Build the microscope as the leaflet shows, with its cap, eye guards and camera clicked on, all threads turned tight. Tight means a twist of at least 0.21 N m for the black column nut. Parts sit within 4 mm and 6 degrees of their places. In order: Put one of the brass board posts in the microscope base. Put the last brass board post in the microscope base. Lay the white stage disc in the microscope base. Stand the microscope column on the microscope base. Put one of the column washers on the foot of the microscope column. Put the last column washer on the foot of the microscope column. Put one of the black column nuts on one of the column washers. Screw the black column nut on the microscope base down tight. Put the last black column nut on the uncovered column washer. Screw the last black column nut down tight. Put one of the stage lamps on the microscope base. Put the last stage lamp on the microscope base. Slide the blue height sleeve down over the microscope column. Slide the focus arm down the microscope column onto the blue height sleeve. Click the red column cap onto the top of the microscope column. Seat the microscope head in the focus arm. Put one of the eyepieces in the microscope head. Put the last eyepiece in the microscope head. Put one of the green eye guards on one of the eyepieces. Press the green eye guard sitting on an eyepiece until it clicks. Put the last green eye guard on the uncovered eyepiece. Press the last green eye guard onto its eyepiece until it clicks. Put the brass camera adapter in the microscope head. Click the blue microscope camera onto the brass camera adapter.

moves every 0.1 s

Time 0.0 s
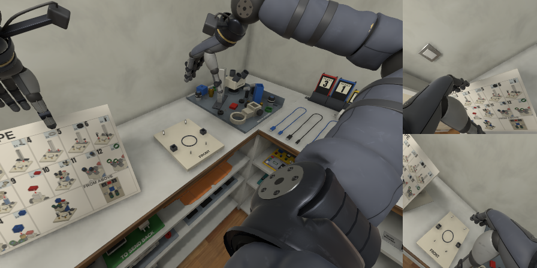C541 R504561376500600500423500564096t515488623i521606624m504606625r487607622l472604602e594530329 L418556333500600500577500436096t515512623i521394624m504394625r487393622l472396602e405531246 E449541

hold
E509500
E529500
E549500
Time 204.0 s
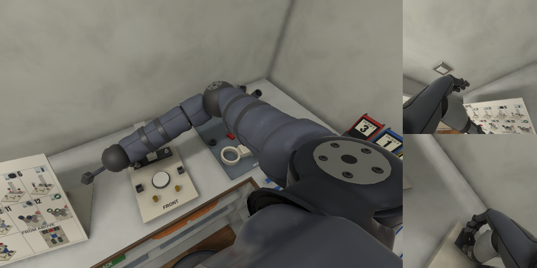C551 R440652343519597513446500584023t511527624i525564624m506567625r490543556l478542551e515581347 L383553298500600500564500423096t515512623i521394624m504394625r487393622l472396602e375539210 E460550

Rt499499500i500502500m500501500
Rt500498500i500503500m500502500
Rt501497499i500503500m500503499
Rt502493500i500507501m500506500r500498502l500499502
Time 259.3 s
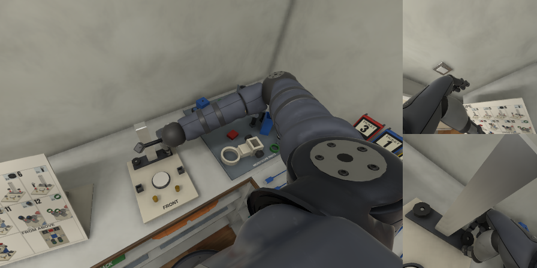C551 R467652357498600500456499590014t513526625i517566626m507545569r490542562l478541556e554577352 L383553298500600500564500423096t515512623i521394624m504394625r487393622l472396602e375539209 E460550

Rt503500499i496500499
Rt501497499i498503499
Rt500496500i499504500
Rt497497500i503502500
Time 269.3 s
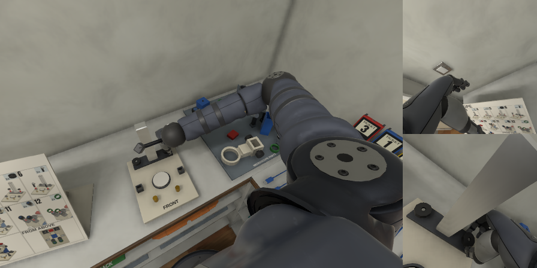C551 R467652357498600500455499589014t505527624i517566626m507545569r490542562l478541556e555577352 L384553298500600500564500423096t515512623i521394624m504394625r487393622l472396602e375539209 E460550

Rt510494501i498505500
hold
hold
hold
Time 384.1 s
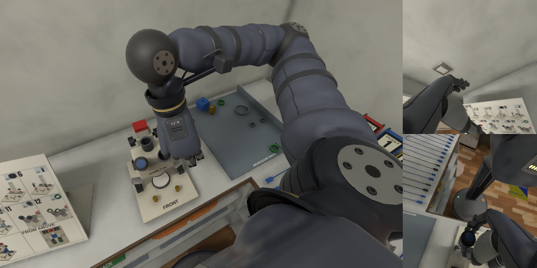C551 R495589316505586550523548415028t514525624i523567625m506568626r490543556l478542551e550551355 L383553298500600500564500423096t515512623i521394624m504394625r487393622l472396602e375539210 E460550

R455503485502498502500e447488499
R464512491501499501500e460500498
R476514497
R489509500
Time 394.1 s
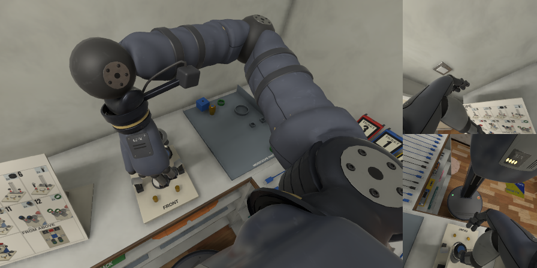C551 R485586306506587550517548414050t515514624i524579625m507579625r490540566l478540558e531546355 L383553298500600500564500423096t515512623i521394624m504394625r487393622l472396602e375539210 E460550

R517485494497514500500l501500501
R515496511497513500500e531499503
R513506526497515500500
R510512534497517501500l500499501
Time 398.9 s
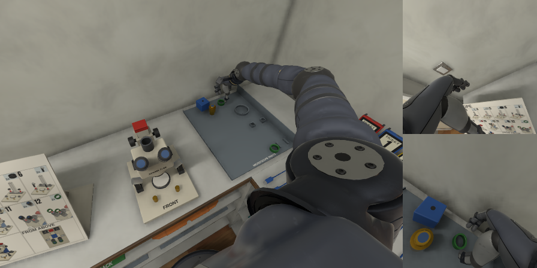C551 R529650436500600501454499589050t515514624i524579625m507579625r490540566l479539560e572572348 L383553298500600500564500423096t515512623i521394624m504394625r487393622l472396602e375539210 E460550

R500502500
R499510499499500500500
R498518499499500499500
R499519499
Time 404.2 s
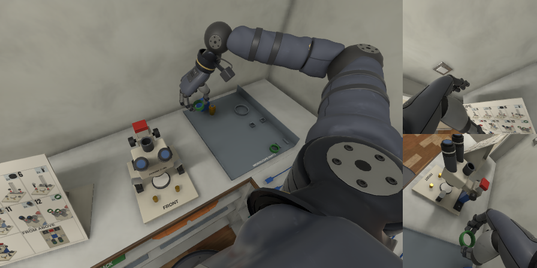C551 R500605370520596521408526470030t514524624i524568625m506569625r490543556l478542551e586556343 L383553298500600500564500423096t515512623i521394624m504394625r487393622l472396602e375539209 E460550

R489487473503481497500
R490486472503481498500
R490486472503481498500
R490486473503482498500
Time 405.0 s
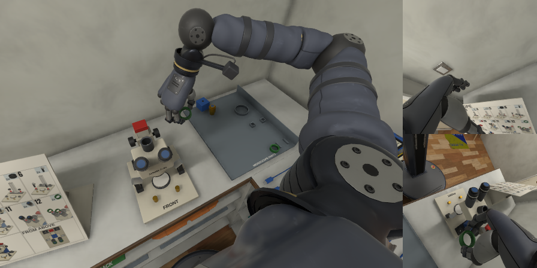C551 R491593347508592539439536429030t514524624i524568625m506569625r490543556l478542551e577553348 L383553298500600500564500423096t515512623i521394624m504394625r487393622l472396602e375539210 E460550

R489485470504482499500
R489484469504482500500
R489484468503481500500t503527492m500487496
R487485466503481500500e475488507
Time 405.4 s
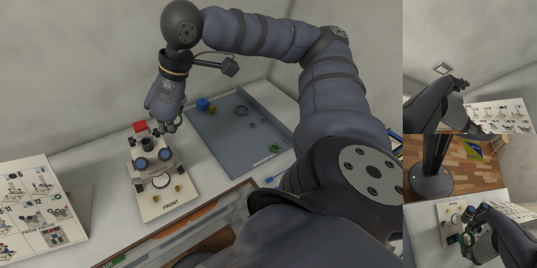C551 R485586334496589545460540418030t514524624i524568625m506569625r490543556l478542551e569551351 L383553298500600500564500423096t515512623i521394624m504394625r487393622l472396602e375539210 E460550

R485488464503482500500
R482493462504482501500
R479500460503482501500
R476511460502485501500
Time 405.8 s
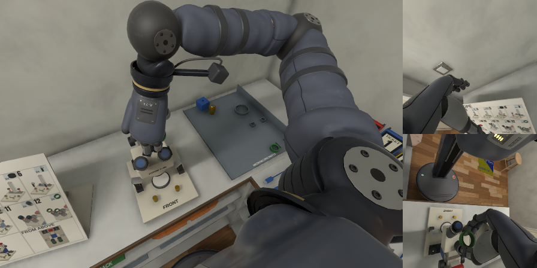C551 R476584318483586548482545412030t514524624i524568625m506569625r490543556l478542551e554546355 L383553298500600500564500423096t515512623i521394624m504394625r487393622l472396602e375539210 E460550

R474521462502489501500
R478523471
R484520481500498500500
R493511491
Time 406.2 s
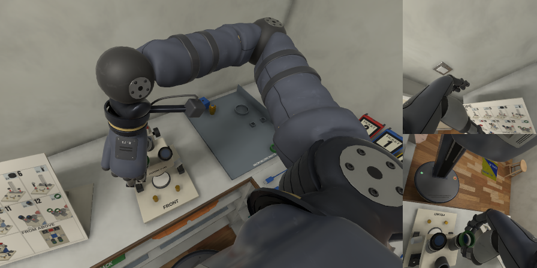C551 R468593307480586548489546412030t514524624i524568625m506569625r490543556l478542551e537548356 L384553298500600500564500423096t515512623i521394624m504394625r487393622l472396602e375539210 E460550

hold
R501500500
hold
hold
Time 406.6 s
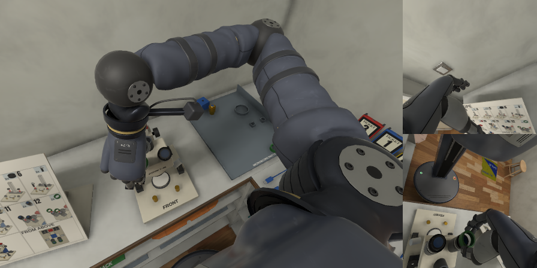C551 R468593306480586547489546412030t514524624i524568625m506569625r490543556l478542551e536549355 L383553298500600500564500423096t515512623i521394624m504394625r487393622l472396602e374539210 E460550

R499502501t504527491
R499504503500501501500
R500505503
R500505503500501500500e502499500
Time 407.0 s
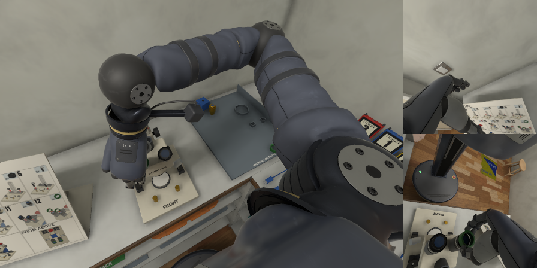C551 R467595307479586547488546412030t515524624i524568625m506569625r490543556l478542551e537550356 L383553298500600500564500423096t515512623i521394624m504394625r487393622l472396602e375539210 E460550

R499504502
R498504502
hold
hold
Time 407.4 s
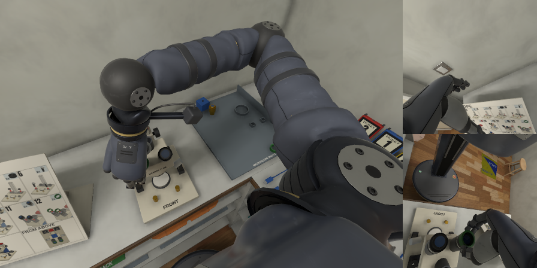C551 R467596308480586548487546412030t515524624i524568625m506569625r490543556l478542551e537550356 L383553298500600500564500423096t515512623i521394624m504394625r487393622l472396602e375539210 E460550

hold
Rt501514497i499492498m500493498
Rt500499500i500499500m500499500
Rt500499500i500502500m500501500
Rt500498500i500503500m500503500
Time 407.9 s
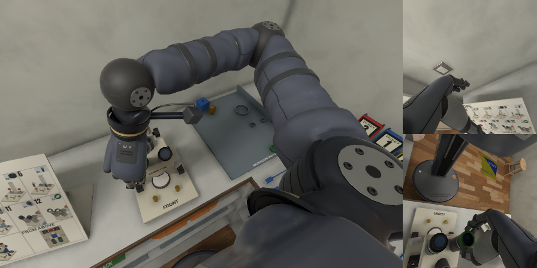C551 R467596308480586548487546412033t515522625i524569626m506570625r490543556l478542551e537550356 L383553298500600500564500423096t515512623i521394624m504394625r487393622l472396602e375539210 E460550

Rt500498500i500503500m500504500
hold
Ri500502500m500501500r500499501l500499501
R500500500i500501500r500500503l500500503
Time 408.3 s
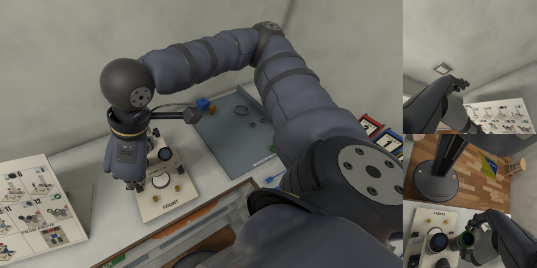C551 R467596308480586548487546412038t515520625i524573626m506573625r490543557l478541552e537550356 L383553298500600500564500423096t515512623i521394624m504394625r487393622l472396602e375539210 E460550

R501498499t500501500r500498506l500499504
R502494498500499501500r500499503l501497504
R502491496r500497504l501498505
R502491496499499501500r500498504
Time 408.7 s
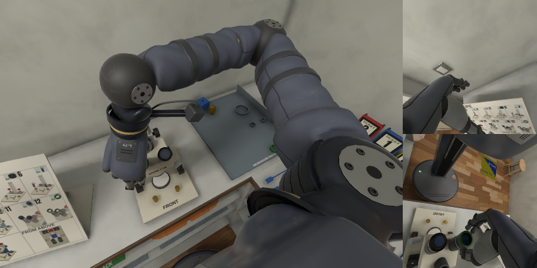C551 R467594307478585547488546412038t515521625i524573626m506573625r490540562l479539557e537549356 L383553298500600500564500423096t515512623i521394624m504394625r487393622l472396602e375539210 E460550

R502493497499499501500
Rl500500502
R500499500r500501501
Rt500505500i500495500m500496500r500501501
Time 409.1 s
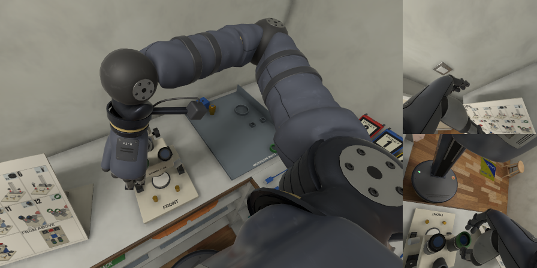C551 R468593307477586546488545411037t515521625i524573626m506573625r490540565l478539560e538549356 L383553298500600500564500423096t515512623i521394624m504394625r487393622l472396602e375539210 E460550

Ri500494500m500489500
Rt500505500i500494500m500495500
Rt500505500i500494500m500495500
Rt500504500i500495500m500497500
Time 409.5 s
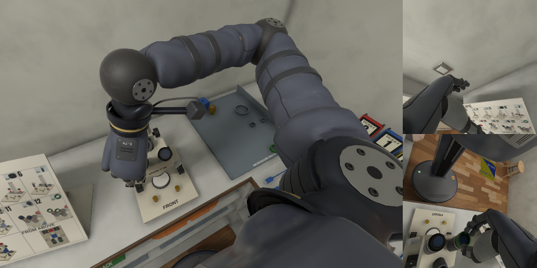C551 R468593307477586546488545411022t515528625i524565626m506565625r490540566l478539560e538549356 L383553298500600500564500423096t515512623i521394624m504394625r487393622l472396602e375539210 E460550

Rt500501500i500498500m500499500
Rt500508498i499495499m500496499r500500499l501500499
Rt500502500i500499500m500499500r500500501
Rt500505499i500497499m500497499r499500500l500500499
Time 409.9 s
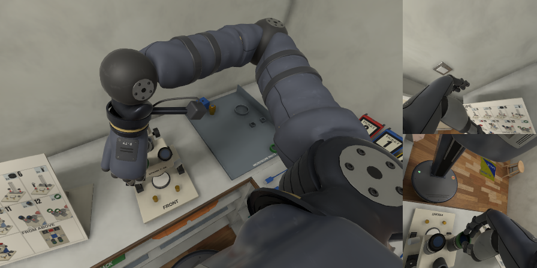C551 R468593307477586546488545411014t515532624i524561625m506562625r490540566l479539560e538549356 L383553298500600500564500423096t515512623i521394624m504394625r487393622l472396602e375539210 E460550

Rt500498501i500502500m500501500r500500501l500500501
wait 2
R500501501
R500503502l500500499
R500505504
R500506504
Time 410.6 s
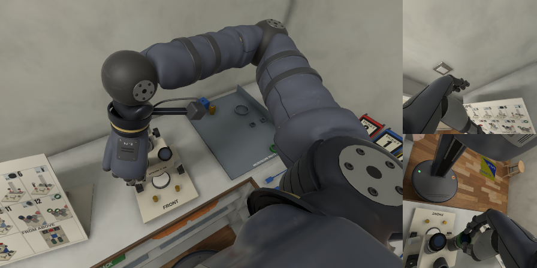C551 R468594307477586546488545411017t515531625i523563625m506563625r490540566l479539559e539549356 L383553298500600500564500423096t515512623i521394624m504394625r487393622l472396602e375539210 E460550

R499507505
R499508506m500500501
R499509508
R499509508i501501501
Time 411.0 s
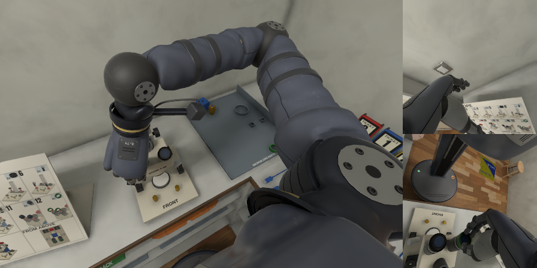C550 R467594308477586546488544411016t515530625i523561624m506561624r490540566l479539559e539550357 L383553298500600500564500423096t515512623i521394624m504394625r487393622l472396602e374539211 E460550

R499510509m501502501
R499510509m501503502
R499510510t500502499i501503502
R499511510i501504502m500504502
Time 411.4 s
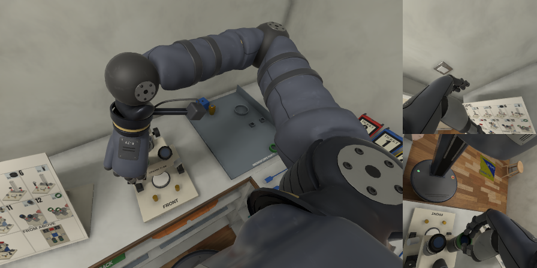C550 R467594309477586546488544411016t515529625i523560625m507560625r490540566l479539559e539551357 L383553298500600500564500423096t515512623i521394624m504394625r487393622l472396602e374539211 E460550

Rt500503499i501505502m500505502
R499511511
R498512511t501502500i502506502m500506502
Ri502506502
R498511511i502507503m500506503
Rm500507503
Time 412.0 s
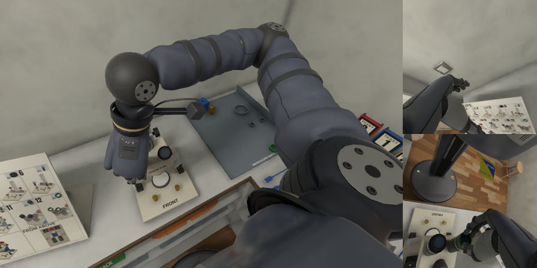C550 R467595309477586546488544411015t514531624i523560625m506561624r490540566l479539559e539551357 L383553298500600500564500423096t515512623i521394624m504394625r487393622l472396602e374539211 E460550

Ri502508503
R498512511i502508502
Rt501501500i502508502
R499499503i502509502
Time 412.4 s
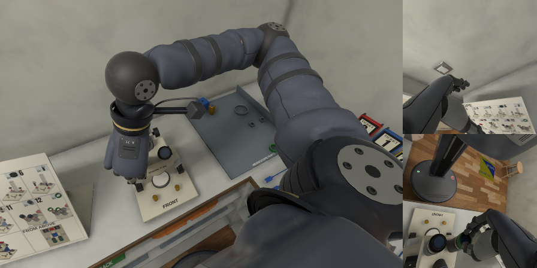C550 R467594309477586545488544411015t515532624i523561625m506562625r490540566l479539559e539551357 L383553298500600500564500423096t515512623i521394624m504394625r487393622l472396602e374539211 E460550

R502494501t501500500m500507503
R504490498t500491500i501513500m500512501
R509483494t500483500i499512498m500516498
R518481496t500484500i499509498m500511498
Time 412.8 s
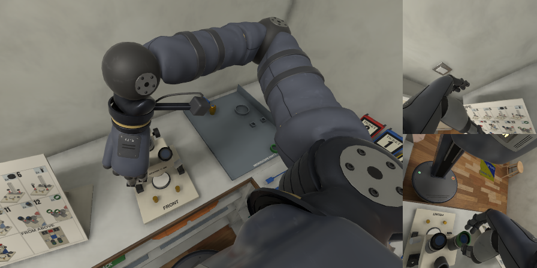C551 R470590306478586546488545411037t515524624i525576626m506576627r490540566l479539559e540547355 L384553298500600500564500423096t515512623i521394624m504394625r487393622l472396602e375539209 E460550

R528483507500500500500i499504499m500504498
R537487519498499499500
R544489526496499498500m500499500
R548495527495499497500i500499500e568506486
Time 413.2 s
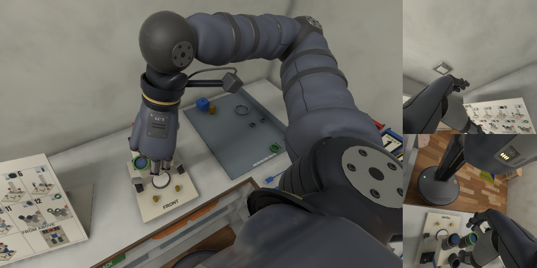C551 R484584313478587544489542410050t515515624i524580625m506580625r490540566l479539559e559548354 L384553298500600500564500423096t515512623i521394624m504394625r487393622l472396602e375539209 E460550

R548502525495498497500
R546511524495498496500
R544521524494498496500
R542527524494498496500
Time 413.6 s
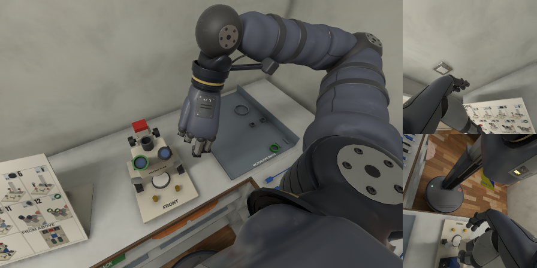C551 R504588323480591536494535407050t515514624i524579625m506580625r490540566l479539559e586552344 L383553298500600500564500423096t515512623i521394624m504394625r487393622l472396602e375539210 E460550

R541530523494498496500
R540530522494498495500
R540530522494498495500
R540530522494497495500
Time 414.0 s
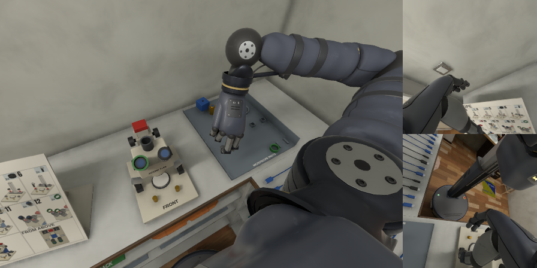C551 R522601332485595526499526404050t515514624i524579625m506580625r490540566l479539559e602554330 L383553298500600500564500423096t515512623i521394624m504394625r487393622l472396602e374539210 E460550

R540530522494497496500
R539530523494497496500
R540530523494498495500
R540530522494498495500
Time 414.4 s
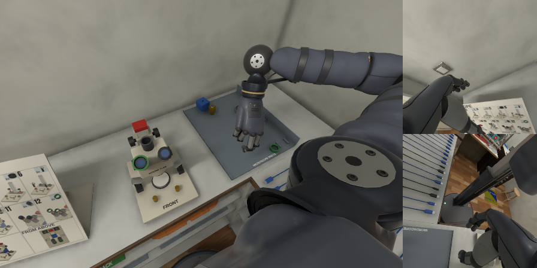C551 R539614341490598516504517401050t515514624i524579625m506580625r490540566l479539559e608553323 L383553298500600500564500423096t515512623i521394624m504394625r487393622l472396602e374539210 E460550

R540530522495498496500
R539530522495497496500
R539529522495497495500
R539530522495498496500
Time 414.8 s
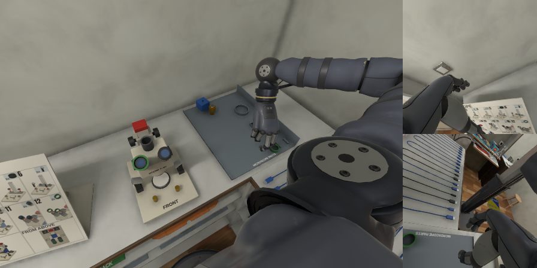C551 R556627350496600507508508401050t515514624i524579625m506580625r490540566l479539559e608552323 L383553298500600500564500423096t515512623i521394624m504394625r487393622l472396602e375539210 E460550

R539531522496498496500
R539532521497498497500
R537534520498499497500
R532531517
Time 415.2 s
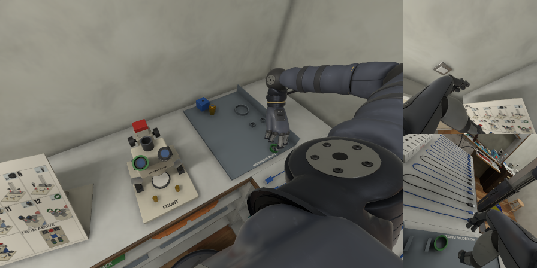C551 R573641359500600501510501401050t515514624i524579625m506580625r490540566l479539559e605555327 L383553298500600500564500423096t515512623i521394624m504394625r487393622l472396602e375539210 E460550

R523525513
R513515508
R506506502
R501501500
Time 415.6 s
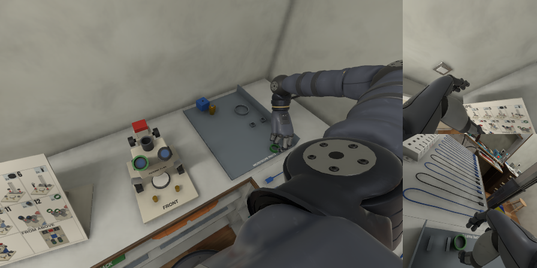C551 R580648362500600501510501401050t515514624i524579625m506580625r490540566l479539559e603557329 L383553298500600500564500423096t515512623i521394624m504394625r487393622l472396602e375539209 E460550

hold
hold
hold
R499507500499499500500
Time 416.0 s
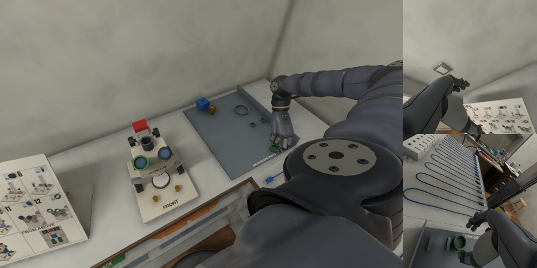C551 R580648362500600502510502401050t515514624i524579625m506580625r490540566l479539559e603557329 L383553298500600500564500423096t515512623i521394624m504394625r487393622l472396602e375539210 E460550

R498515501498499500500
R498519501
R500518500
R500514500
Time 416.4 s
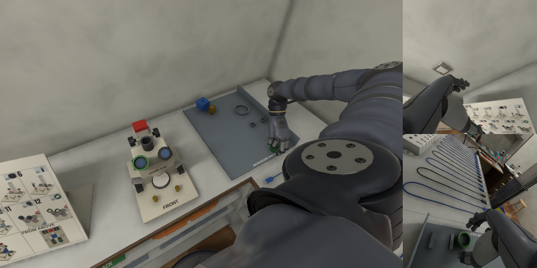C551 R580655363500600500511500401050t515514624i524579625m506580625r490540566l479539559e600560332 L384553298500600500564500423096t515512623i521394624m504394625r487393622l472396602e375539209 E460550

R500510499
R500505499
hold
R500500500
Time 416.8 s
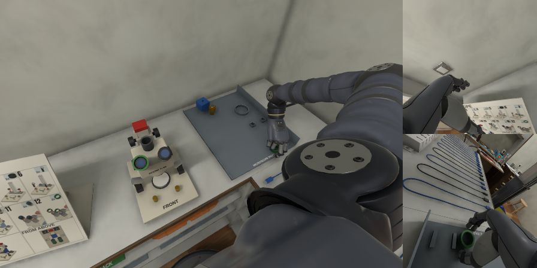C551 R579658362500600500511500401050t515514624i524579625m506580625r490540566l479539559e599561333 L383553298500600500564500423096t515512623i521394624m504394625r487393622l472396602e375539210 E460550

Rt500508500i500491500m500491500
Rt500512500i500488500m500488500
Rt500511500i500488500m500488500
Rt500510500i500494500m500489500
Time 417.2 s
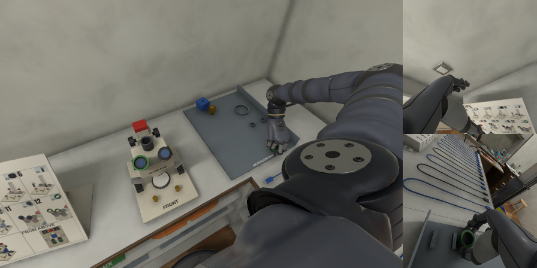C551 R579658362500600500511500401032t515522625i524569626m506569626r490540566l479539559e599561333 L383553298500600500564500423096t515512623i521394624m504394625r487393622l472396602e375539210 E460550

Rt501508498i499495498m500497498r500500499
Rt502519494i498491497m499494496r500500497l500500497
Rt503528490i498487496m499490494l501500497
Rt502527491r500500497
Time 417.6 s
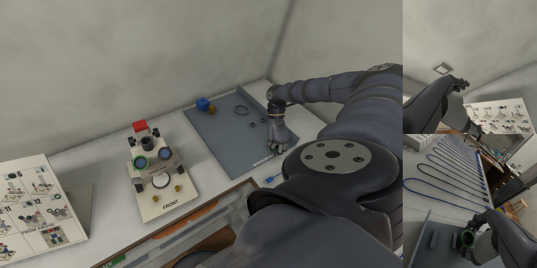C551 R579658362500600500511500401030t516524624i524569625m506568624r491540563l479539557e599561333 L383553298500600500564500423096t515512623i521394624m504394625r487393622l472396602e375539210 E460550

Rt502527492i498484496m500487496r500500497l501501498
Rl500500498
R500497500r500500497l500500498
R500493500t503528491r500500497l500500498
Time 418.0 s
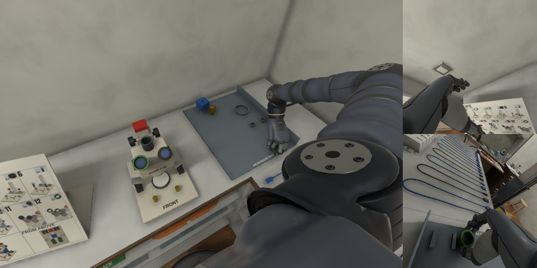C551 R579657362500600500511500401030t515524624i524569626m506568625r491540560l479539554e599561333 L383553298500600500564500423096t515512623i521394624m504394625r487393622l472396602e375539210 E460550

R500488500
R500486500r499501497l500501498
R500486500
R500487500
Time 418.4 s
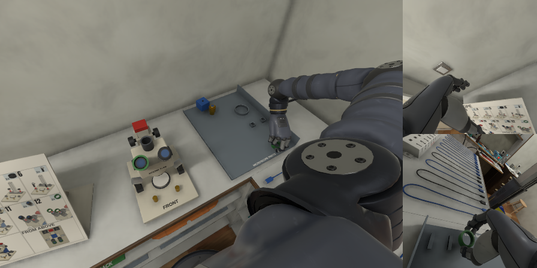C551 R580651363500600500511500401030t515524624i524569626m506568625r490541557l479541552e601559331 L383553298500600500564500423096t515512623i521394624m504394625r487393622l472396602e375539210 E460550

R500491500r500501499l500501499
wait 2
Rr500502499
hold
R494496497
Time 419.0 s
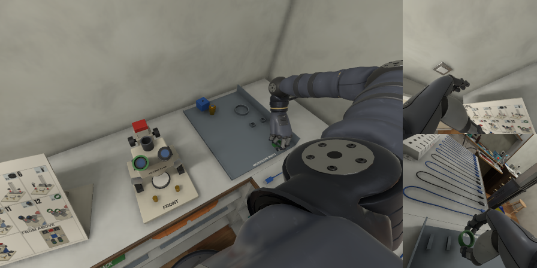C551 R579650363500600500511500401030t515524624i524569626m506568625r490543556l478541551e602558330 L383553298500600500564500423096t515512623i521394624m504394625r487393622l472396602e375539210 E460550

R485489491
R474480485
R466474480
R460471477499500501500
